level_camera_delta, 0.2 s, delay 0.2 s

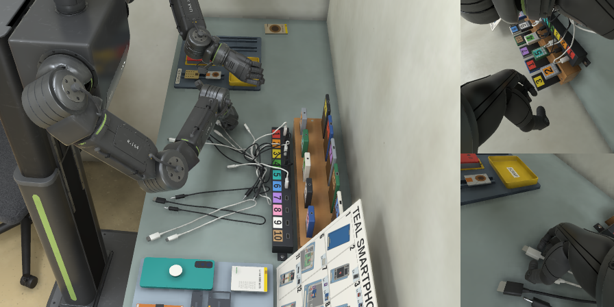R -33 1107 1227, -40 89 21, 83 25 50, 13, tips 14 21 90, 15 57 91, 5 37 62, -8 34 55, -18 33 50. L 93 943 1251, 84 42 34, -38 0 93, 13, tips 14 -22 90, 14 -57 91, 5 -36 62, -8 -34 56, -18 -33 50. Base. Camera 1109, 0 71 71, 100 0 0

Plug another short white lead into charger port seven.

R499504499500500500497t500503500i500497500m500500500r500500501l500500501 L500500500t499501500i500500500m500499500r500500500l501500500 B500500500
